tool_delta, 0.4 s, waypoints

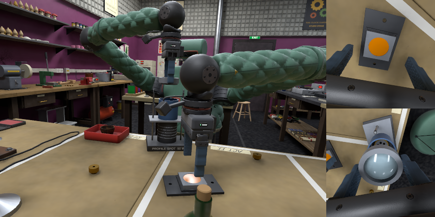R 21 30 693, 0 100 0, -12 0 99, 71. L 82 213 443, 0 100 1, -12 0 99, 96. Base. Camera 280, 1 19 98, 100 -4 0

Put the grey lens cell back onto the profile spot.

R497501544500499501491 L501497511500501499500 B500500500
